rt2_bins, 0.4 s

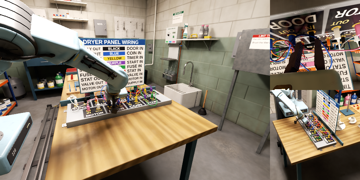R 575 21 69, -6 59 -81, -100 -9 1, 28. Base. Camera 444 -574 358, 40 85 -35, 91 -42 1

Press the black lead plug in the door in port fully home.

0 129 103 180 121 127 117 157 128 128 128
